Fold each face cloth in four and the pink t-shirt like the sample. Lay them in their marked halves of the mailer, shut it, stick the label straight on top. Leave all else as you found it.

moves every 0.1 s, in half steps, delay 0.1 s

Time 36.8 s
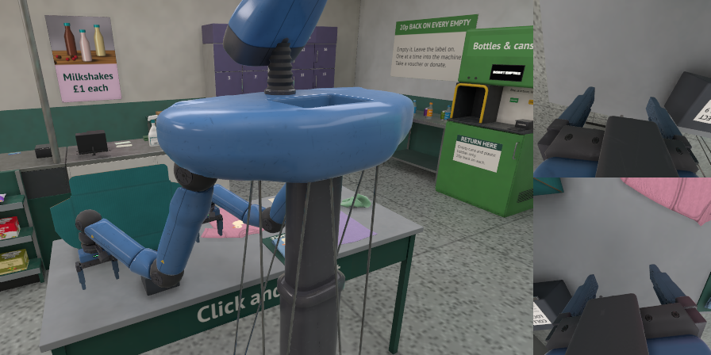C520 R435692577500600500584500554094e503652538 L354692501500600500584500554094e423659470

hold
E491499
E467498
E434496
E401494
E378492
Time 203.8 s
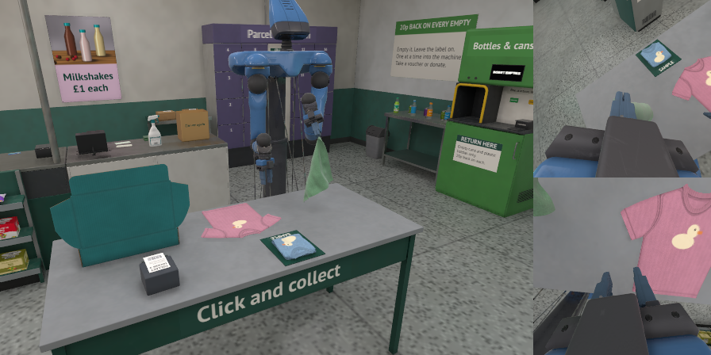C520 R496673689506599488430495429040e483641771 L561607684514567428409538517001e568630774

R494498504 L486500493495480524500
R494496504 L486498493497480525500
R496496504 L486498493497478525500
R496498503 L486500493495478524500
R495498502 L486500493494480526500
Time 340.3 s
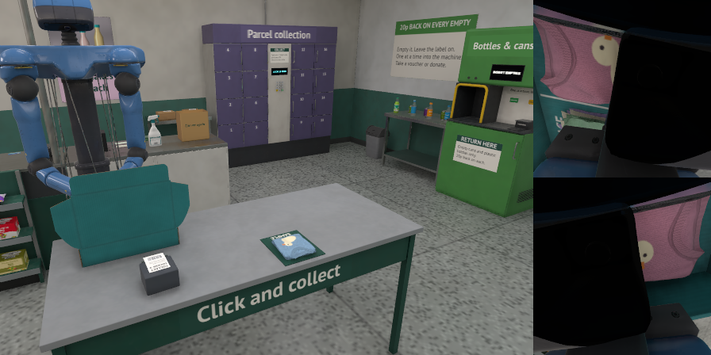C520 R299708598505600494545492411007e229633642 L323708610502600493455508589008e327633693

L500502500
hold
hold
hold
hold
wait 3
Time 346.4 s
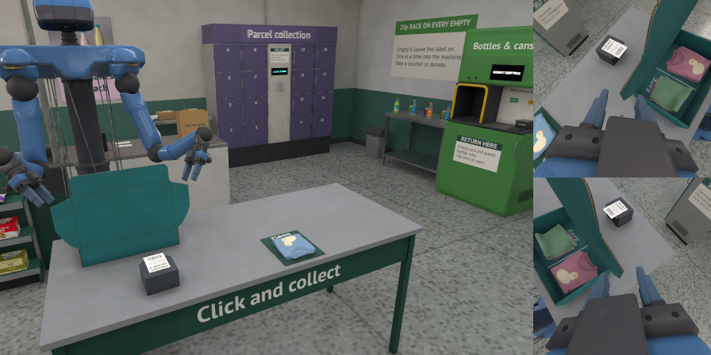C520 R292639547566573483498479402050e235632626 L411639609476573436419521555049e358627676

R528530494509500505500 L485532472511500505500
R531536496511500505500 L483536471511500505500
R530538499512500506500 L484536474511500505492
R525532504512500506479 L482530482512498506480
R516518508511504505500 L484518492511496505500
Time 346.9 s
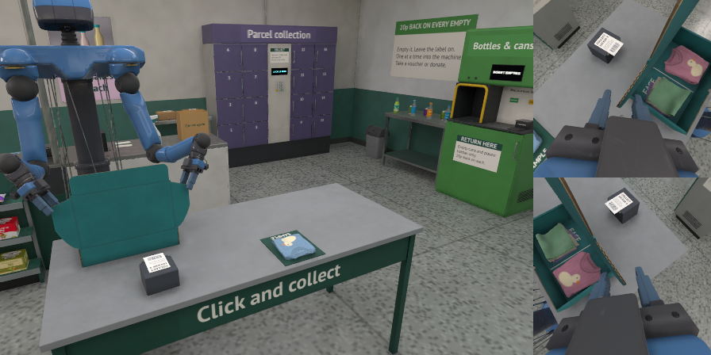C520 R300647546563577490499488401047e238631623 L407647602472577443418512557038e358626673

R507508513509508505483 L487508503509492505490
R502502519508510502500 L484504510507492504500
R501502523508510502491 L478504511507492504493
R503500524509512505492 L474504511508488506500
R501502523509518505497 L475504510508482506496
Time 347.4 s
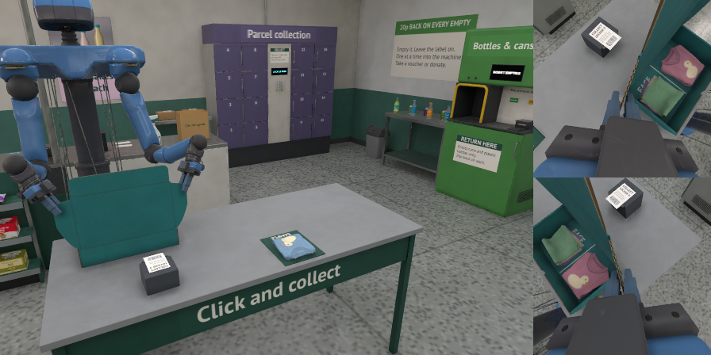C520 R302650550559580492492496400009e238631623 L404649603473581448414504552011e355627673

R504500522504524502500 L474502507504476505500
R506500523500528500500 L476502508501472503500
R505500521500532500500 L480502508500468500500
R506500519500534500500 L482502504500464500500
R508500515500536500500 L483502502500464500496
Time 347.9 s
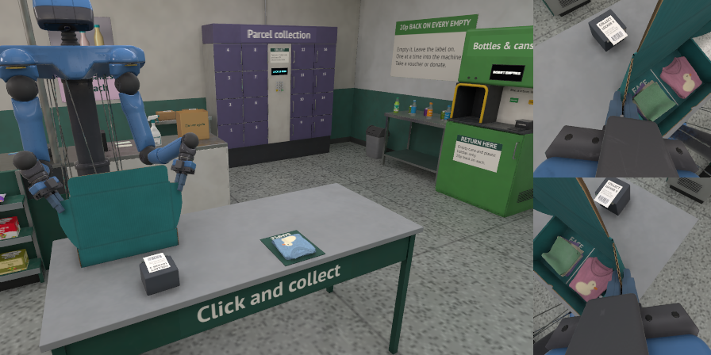C520 R302650556554582480465500406007e235633634 L398649606485582445403500526007e344631680

R509500514500536500500 L486502502500464500500
R510500512499534502500 L487502500500464500500
R510500512499534502500 L487502500500464500500
R510500512500536500500 L488502498500464500500
R510500512500536500500 L488502498500464500500
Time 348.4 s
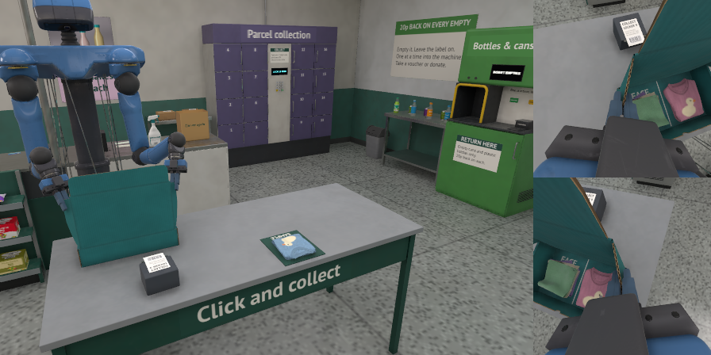C520 R303650559545582464438500422007e233633639 L395649606503582443400500495006e335633685

R511500510500536500500 L488502498499464502500
R511500510500536500500 L488502496499464502500
R512500508500536500500 L488502496500462500500
R512500506500534500500 L488502496500462500500
R511500505500532500500 L491502495499466502500
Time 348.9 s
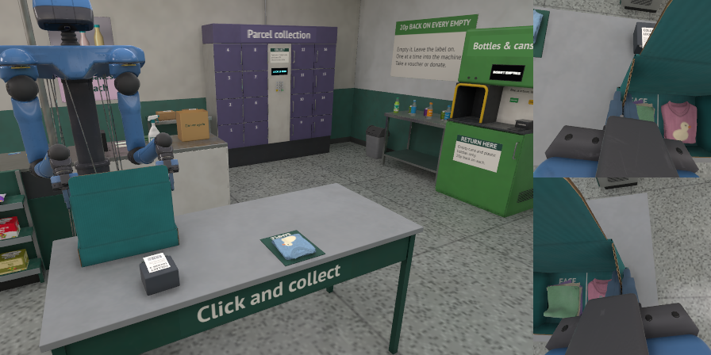C520 R306650562528582449413500451007e234633639 L391649606525582448409501458006e327634690

R511500505502532501500 L492502494499468502500
R511500505502530501500 L494502495499468502500
R510500503500528500500 L496502495497470501500
R508500502500524500500 L496502495497476501509
R506500501503518499500 L497502496499480502500
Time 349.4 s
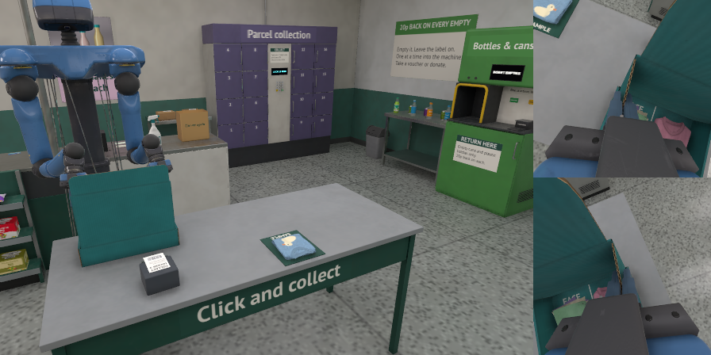C520 R309650563513581443403500478007e240633636 L388649604538582457424501434006e326634691

R504500502503510499500 L501502498499488502500
hold
hold
L501502498500498500500
hold
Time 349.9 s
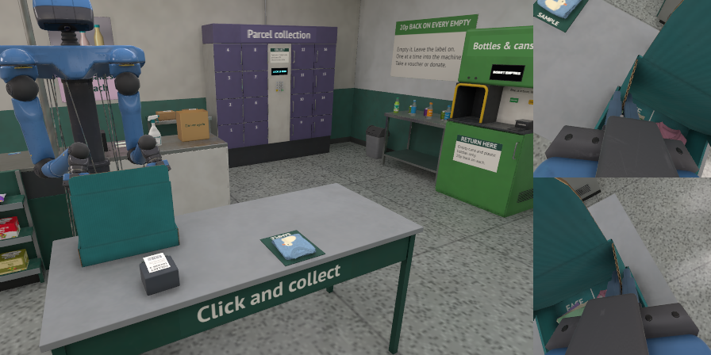C520 R309650564510582443401500483007e241633635 L388649604541582460429500429007e327634691

hold
hold
R492500498500498500515 L508502506500504500514
R484500496500492500533 L514502512500508500532
R479500493500488500500 L518504514500512500500
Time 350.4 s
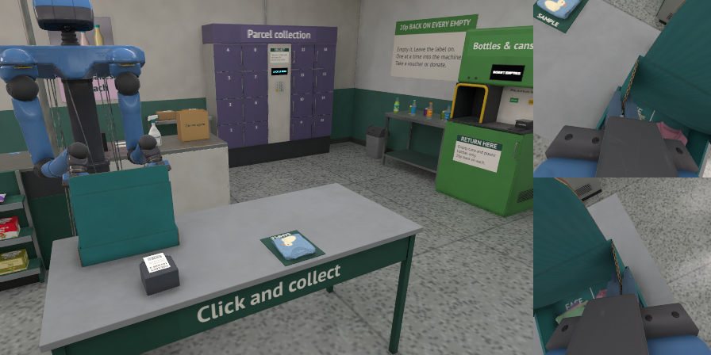C520 R309650563511582443402500481007e240633635 L388649605540582459428500431009e327634691

R476500490502486501540 L519502515500514500540
R480500490503484499540 L517502511500516500540
R488498492501486498527 L513500505500516500530
R495500497500492500500 L510500503500510500500
hold
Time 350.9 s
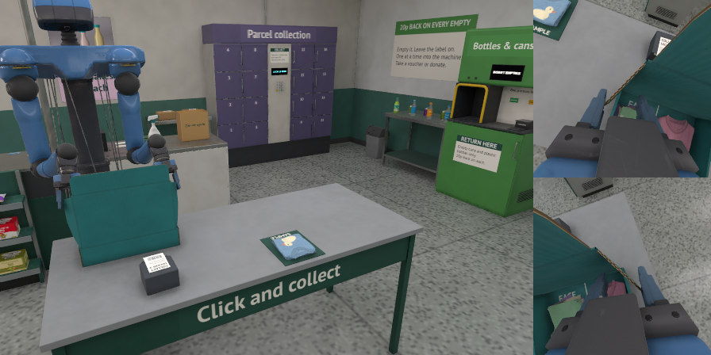C520 R304650561519582446405500467056e235633638 L393650607533582453418500442056e326634691

hold
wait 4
R499498502
hold
hold
R500500500
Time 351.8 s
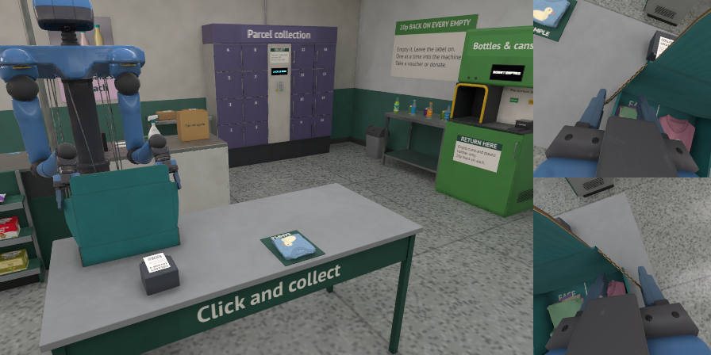C520 R304650561519582446405500467056e235633638 L393650607533582453418500442056e326634691

hold
R495498497500490500520 L505496503500508500520
R486496493500476500500 L512494506500524500500
R480490490498468499534 L518490509500534500534
R480484492498464499500 L519484512500536500500
R479478496500464500532 L515476514500536500529
